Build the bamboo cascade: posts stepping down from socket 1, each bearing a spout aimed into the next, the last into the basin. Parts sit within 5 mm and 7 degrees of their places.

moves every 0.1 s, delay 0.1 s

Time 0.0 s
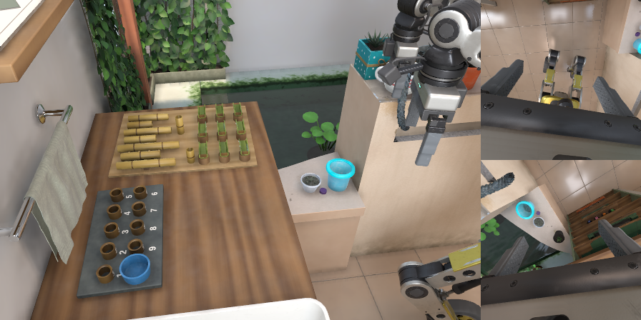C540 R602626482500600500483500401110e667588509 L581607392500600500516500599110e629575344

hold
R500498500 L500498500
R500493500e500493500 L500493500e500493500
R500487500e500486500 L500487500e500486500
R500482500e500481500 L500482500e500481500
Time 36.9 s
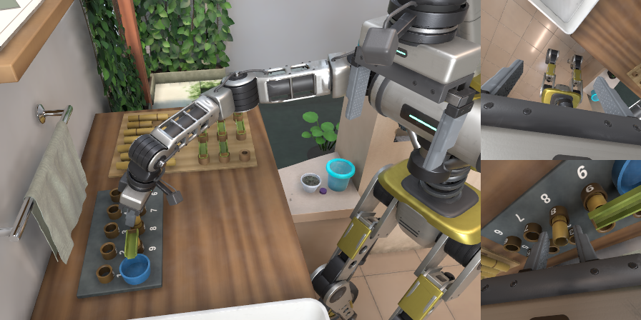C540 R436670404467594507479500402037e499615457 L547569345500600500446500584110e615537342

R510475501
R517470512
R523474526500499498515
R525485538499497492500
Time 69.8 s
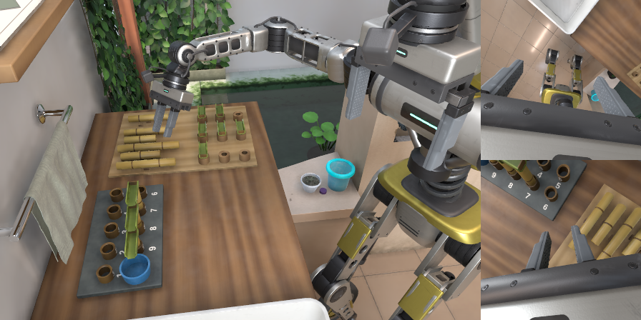C540 R445650463467585459422500563033e527604519 L547569345500600500446500584110e616536341

R498514535496517506500e524495516
R496514534496517506500e520495512
R494516534496517506500
R492518534496517506500
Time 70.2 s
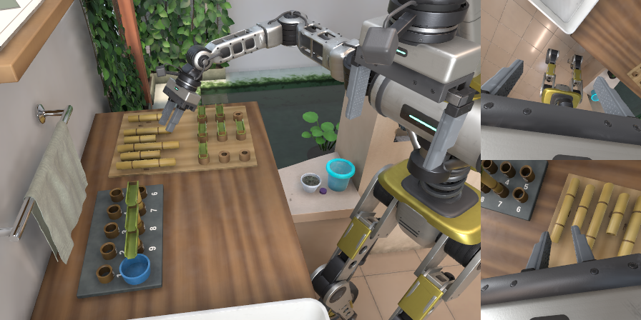C540 R444657480447578466445500584033e539602527 L547569345500600500446500584110e615537342

R490520532497518506500
R488521530498518507500
R485523528498518507500
R484523522498517506500
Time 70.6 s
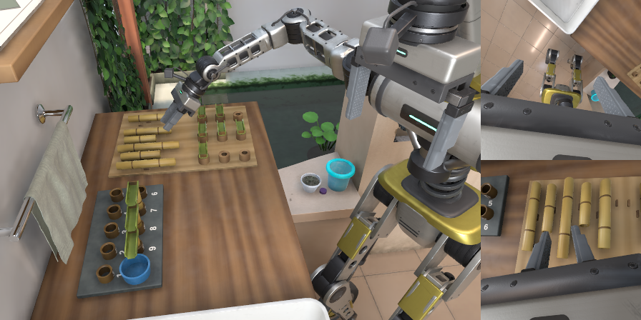C540 R440665492434571477467500594033e540602527 L547569345500600500446500584110e615537342

R484523514499515506500
R488517508500511505500
R494506503
hold
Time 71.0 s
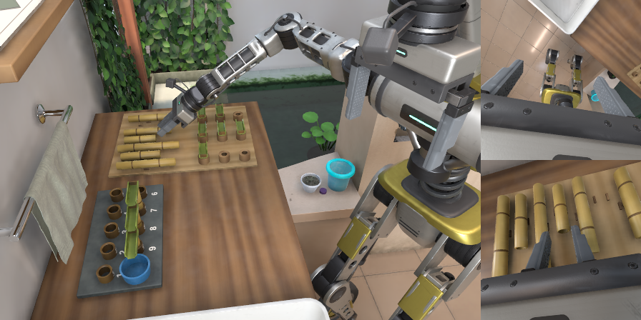C540 R433674499425565491487500599033e535604525 L547569345500600500446500584110e615537342

hold
hold
R492506499499500500500
R485512498
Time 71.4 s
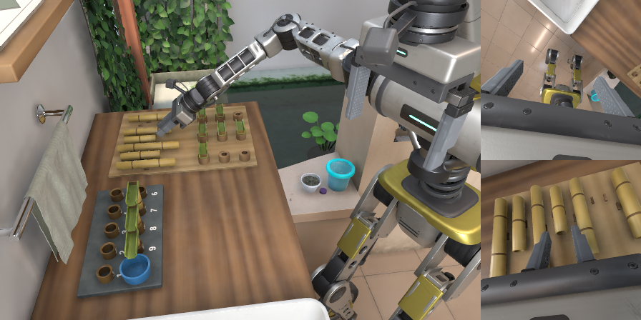C540 R433674500424565492489499599033e535605525 L547569345500600500446500584110e615537342

R484514498
R486512499500501500500
R489509499
R493506499
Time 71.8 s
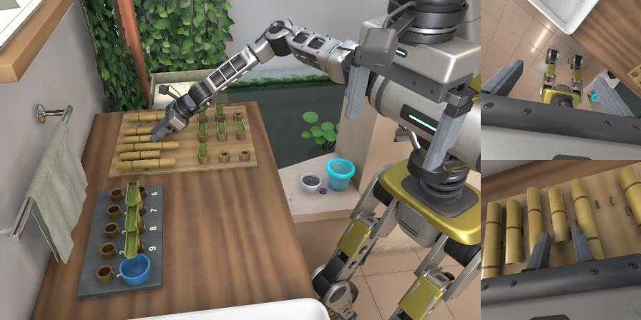C540 R426680499424565491489500599033e528608520 L547569345500600500446500584110e615537342

R496503500
hold
hold
R500500500500500500477
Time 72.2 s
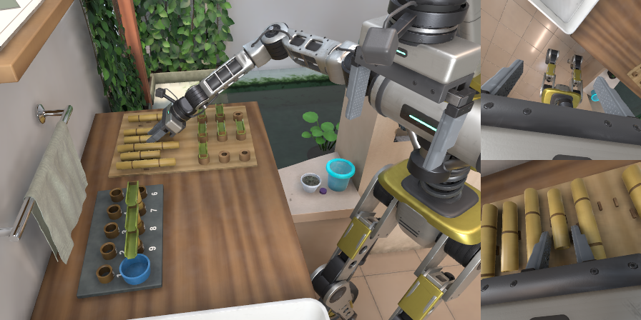C540 R424681498424565492489500599033e526609518 L547569345500600500446500584110e615537342

hold
hold
hold
hold
hold
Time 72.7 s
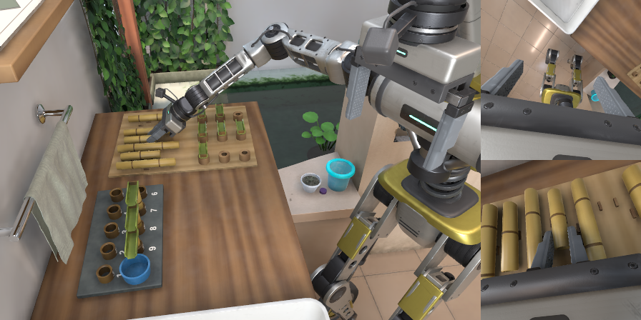C540 R424681498424565492489500599022e526609518 L547569345500600500446500584110e615537342

R500486500
R500473500500499500500
R504474499501495496500
R506481496501491493500
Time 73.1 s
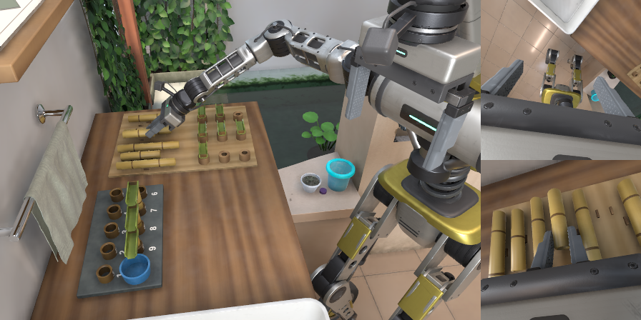C540 R425674499425565491488500599022e528608520 L547569345500600500446500584110e615537342

R509485492501488491500
R513486490502486490500
R516486486503484490500
R518488485504484489500
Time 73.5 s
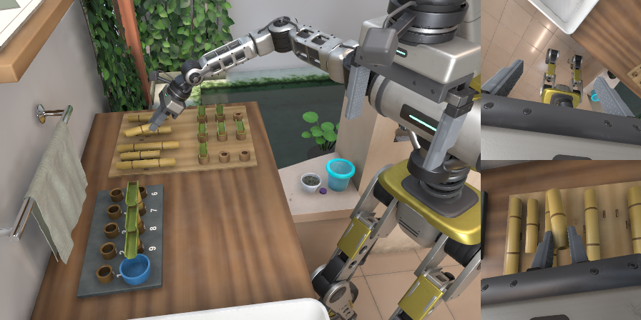C540 R429667495438575480470501595022e531606522 L547569345500600500446500584110e615537342

R518490485505485489500
R517492485505485490500
R516492484505485490500
R516492483506486490500
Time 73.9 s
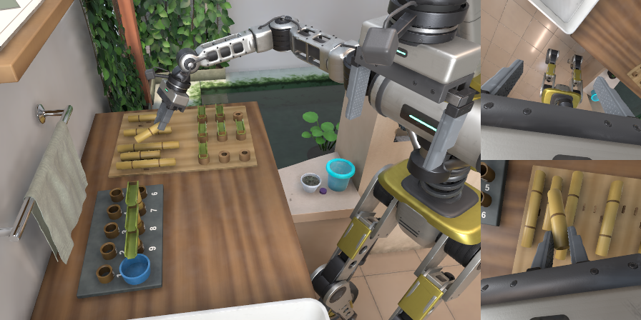C540 R437663488456586473448500585022e531605522 L547569345500600500446500584110e615537342

R515492482507486491500
R514492483507485491500
R513493482507485491500
R511493482508486492500
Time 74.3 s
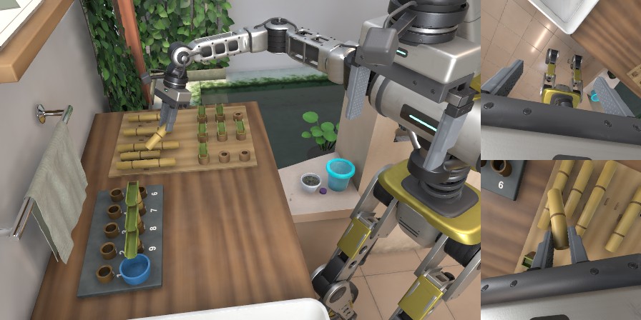C540 R444659481475593475430501572022e527606519 L547569345500600500446500584110e615537342

R510493482509486493500
R509493481509485493500e483498485
R508493481509485493500e483496483 Le501498499
R506494481510486494500
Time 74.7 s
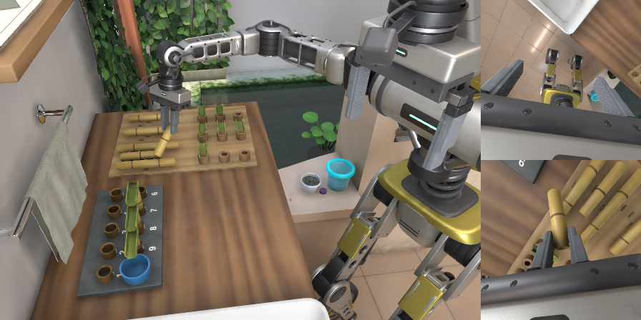C540 R449656472490598484416501554022e520606513 L547569345500600500446500584110e615537342

R504494481510486495500
R503494480510485495500
R502494480511485496500
R500494481511486496500
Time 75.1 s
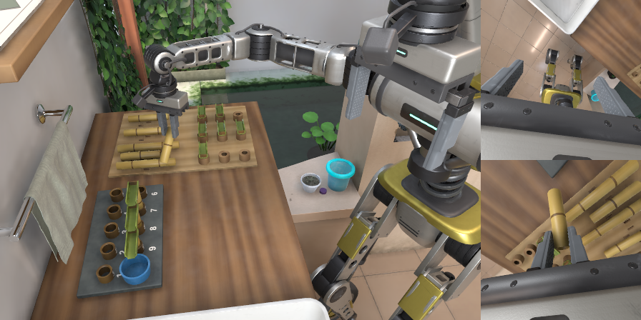C540 R451653464500600499406501534022e512605504 L547569345500600500446500584110e616537342

R498494481511486497500
R495494481511485498500
R494495481511485499500
R492496482511486499500
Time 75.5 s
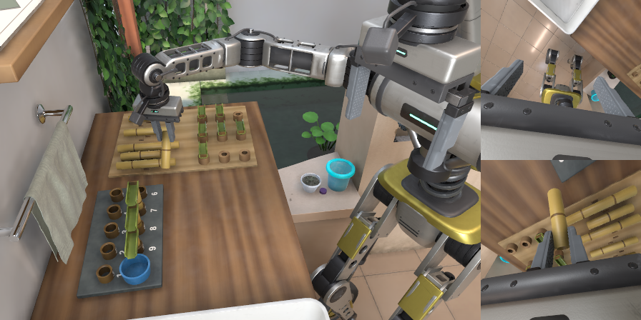C540 R449651455502599516401500512022e505603492 L547569345500600500446500584110e615537342

R490496482511486500500
R489496482511485500500e491491469
R488497483511485501500e492493470
R486497483511485502500
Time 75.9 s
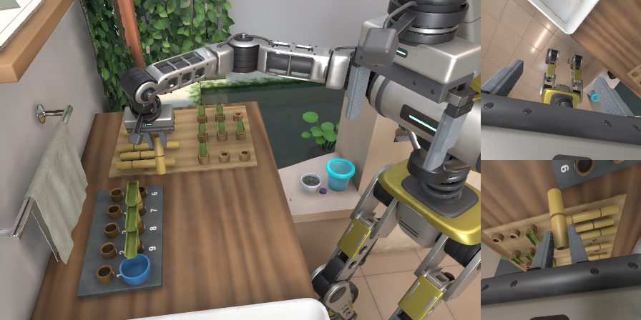C540 R445649447497594533401501489022e501601478 L547569345500600500446500584110e615538342

R485500484511485503500
R484502485511485503500
R483504485511486503500
R482506486510486504500
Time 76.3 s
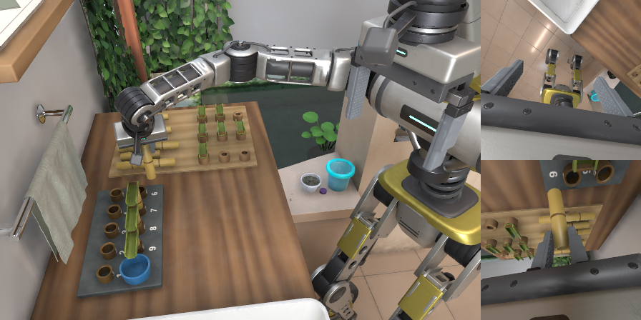C540 R438649440484587547406501467022e499600466 L547569345500600500446500584110e615538342

R483509489510485505500
R486513493510485506500
R491512496507489504500
R497507498
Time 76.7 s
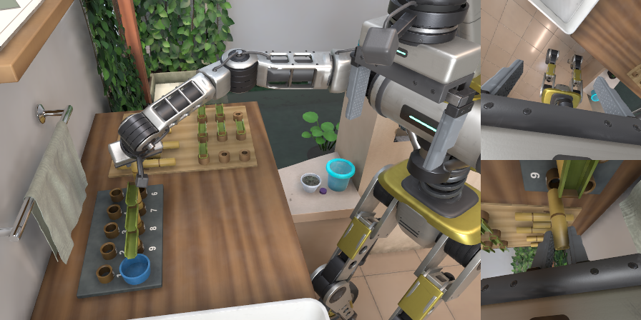C540 R432654436467578554415501447022e499602458 L547569345500600500446500584110e615538342

R500501499500499501500
hold
hold
R499504500
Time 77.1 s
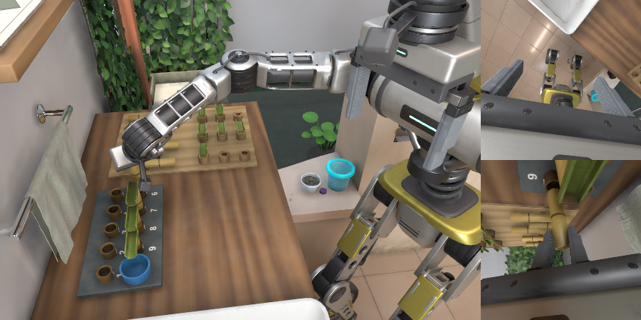C540 R431654435465577554416500445022e499603459 L547569345500600500446500584110e615538342

R499507500
R499510500
R500511500
R500512500
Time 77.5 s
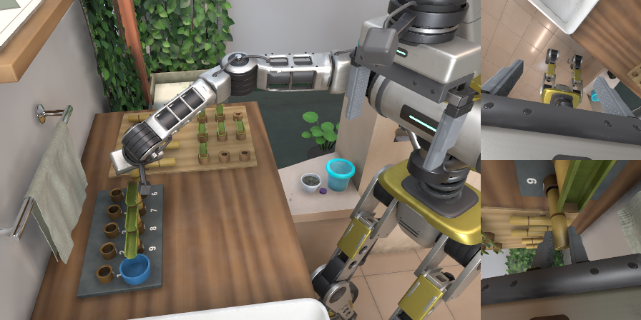C540 R431658435465577554416500446022e499604458 L547569345500600500446500584110e615538342

R500512500
R500510500
R500507500
hold
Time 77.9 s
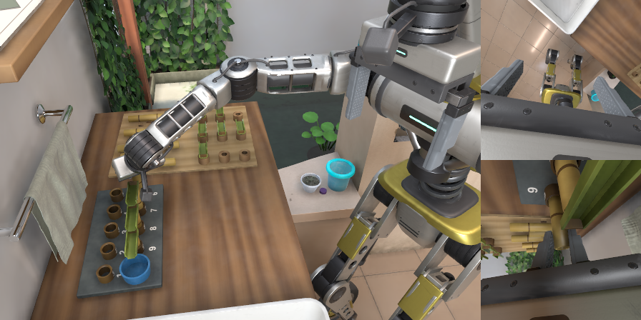C540 R431662435465577554416500446022e499607457 L547569345500600500446500584110e615538342

R500501500
hold
hold
R500501500500500500515
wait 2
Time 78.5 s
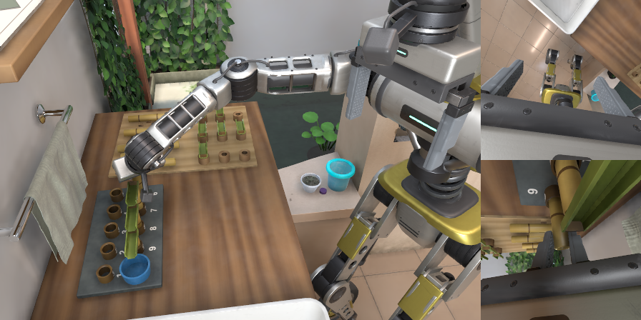C540 R431663435465577554416500446030e499607457 L547569345500600500446500584110e615538342

hold
R502494496
R507484489
R514474489499497499509
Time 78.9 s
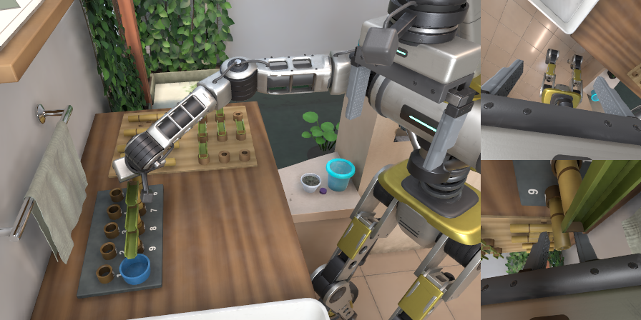C540 R431662435465577554416500446037e499607457 L547569345500600500446500584110e615538342

R522469500497490497500
R526471516495486496512
R528480531495485495500
R528488540494485494509
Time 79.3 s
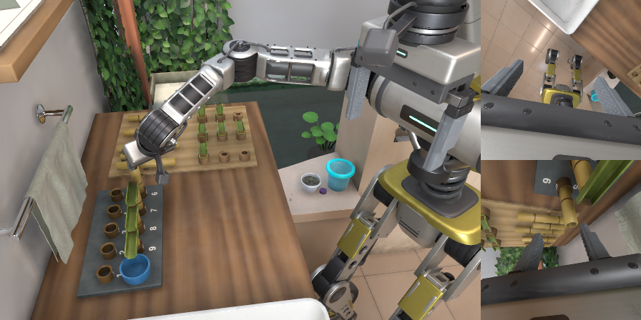C540 R441649437460581544426500433057e501599478 L547569345500600500446500584110e615538342

R528494543494485493500
R527498543494485492509
R526500542494485491500
R526503541494486489507
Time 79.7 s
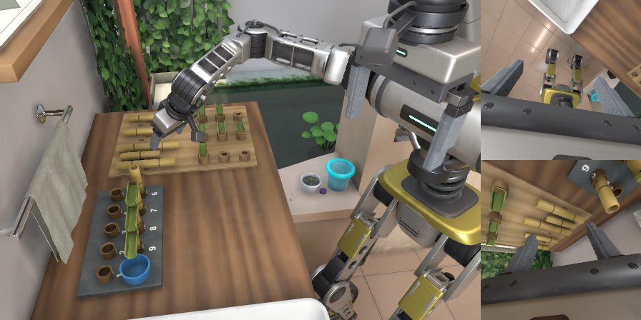C540 R452646453460587529441500419075e510600499 L547569345500600500446500584110e615538342

R525504538494487488500
R523505536494487488500
R523506534494488487500
R523507533495488486500
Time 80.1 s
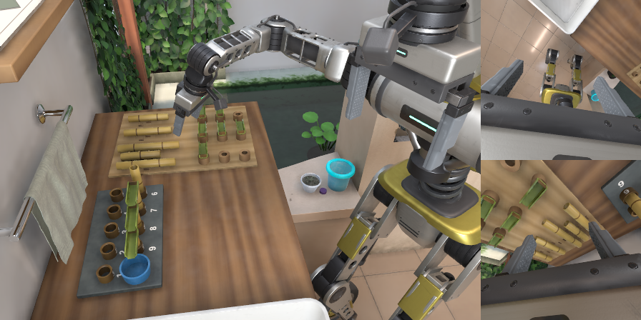C540 R463648470471595513460500408082e525604518 L547569345500600500446500584110e615538342

R522508532495489486500
R521509530496489486500
R521510529497490485500
R520510528497490484500
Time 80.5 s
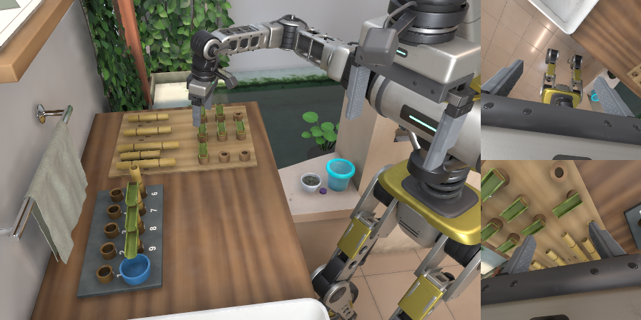C540 R473651484491600502477500403082e536606525 L547569345500600500446500584110e615538342

R520511527498490484500
R520512526498490484500
R520513525499490484500
R520515523500491484500
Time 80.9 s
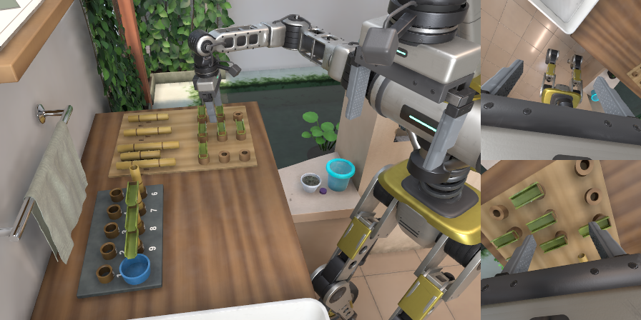C540 R481656497515599499492500400082e539607527 L547569345500600500446500584110e615538342

R519517521500491484500
R517519517500491485500
R515520512501492486500
R511516507501494489500
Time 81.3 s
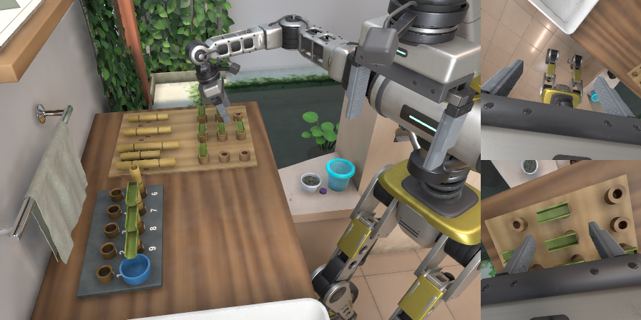C540 R490664506538592502506500400082e537606526 L547569345500600500446500584110e615538342

hold
R500501501
R500500500
hold
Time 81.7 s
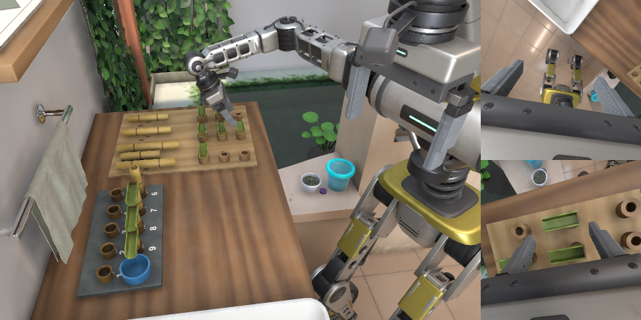C540 R492668508547588505511500401082e535606525 L547569345500600500446500584110e615538342

R502504500
R506512501
R508516501
R508516501
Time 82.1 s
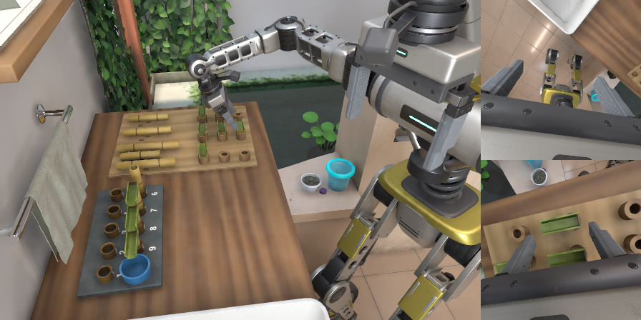C540 R494671508547588505511500401082e536606525 L547569345500600500446500584110e615538342

R507513501
R505509500
R503505500
hold
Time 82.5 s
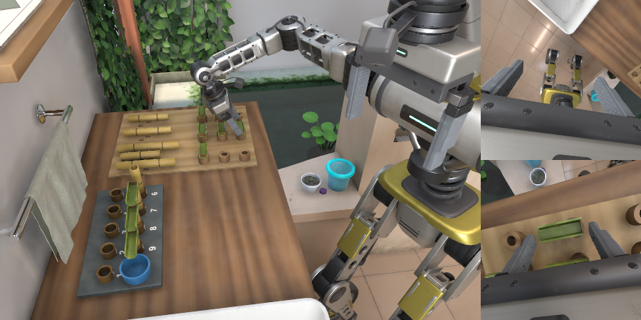C540 R497676508547588505511500401082e537606526 L547569345500600500446500584110e615538342

R500501500
R500501500501500500471
hold
hold
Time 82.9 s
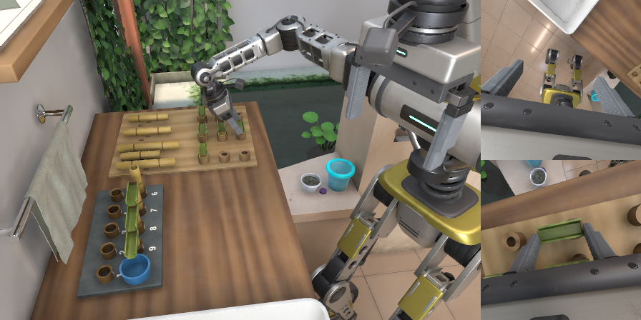C540 R497677508547588506511501401067e537606526 L547569345500600500446500584110e615538342

hold
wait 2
R500482500
R500466499500502501500
R501468494500509500500
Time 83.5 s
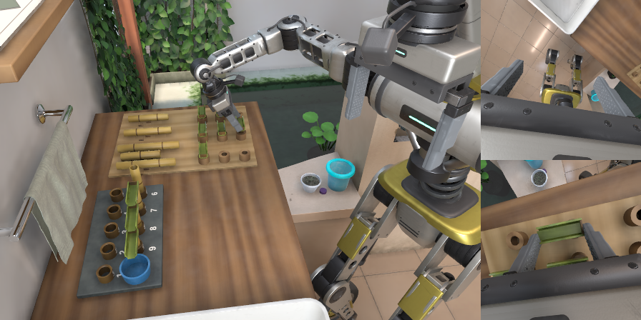C540 R497671508546588506511501401067e538606526 L547569345500600500446500584110e615538342

R502476488500515499500
R501483482499518500500
R501487478499519500500
R500490476500520500500
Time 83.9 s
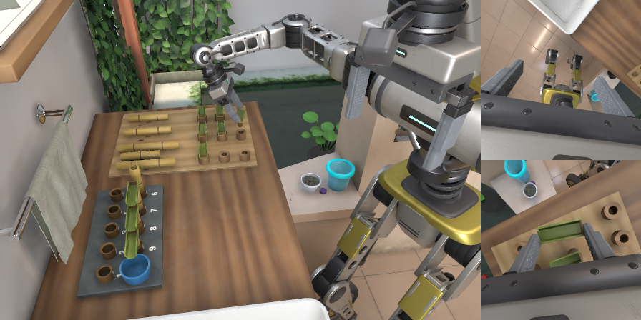C540 R498661502546589494488500401067e540606528 L547569345500600500446500584110e615538342

R499492475500519500500
R498493474500519500500
R496493474499519500500
R495493475499519500500
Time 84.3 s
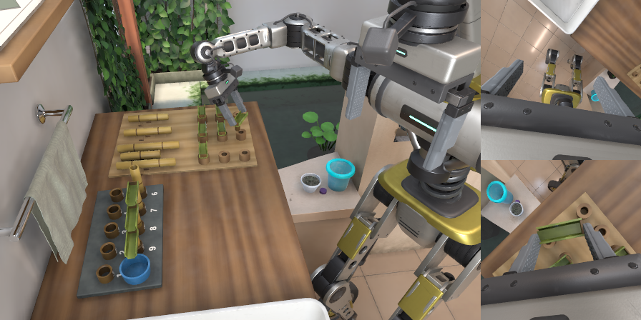C540 R497658491543589482459501409067e541606528 L547569345500600500446500584110e615538342

R494494475500519500500
R493495475500519500500
R492495475500519500500
R491495476500520500500
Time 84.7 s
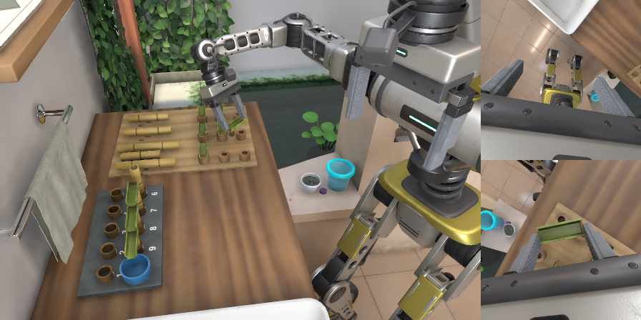C540 R494655478534589469432500427067e540605527 L547569345500600500446500584110e615538342

R490495477499520500500
R489495477499519500500
R489495477500519500500
R488495477500519500500
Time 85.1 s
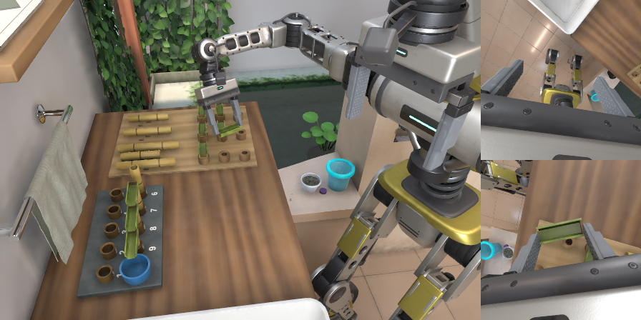C540 R490653469525588460415500447067e539605527 L547569345500600500446500584110e615538342

R487495478500519501500
R486495479500519501500
R485494480500519500500
R484494480500519500500
